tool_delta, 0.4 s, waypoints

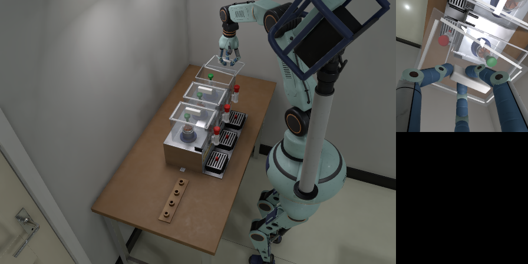R 127 970 1403, -1 100 0, -86 -1 51, 20, tips 0 -24 145, 13 8 146, -14 8 146. Base. Camera 2078, -1 72 69, 100 2 0

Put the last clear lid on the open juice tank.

R514535521499500482485t500509497i483494491m517493491 B500500500
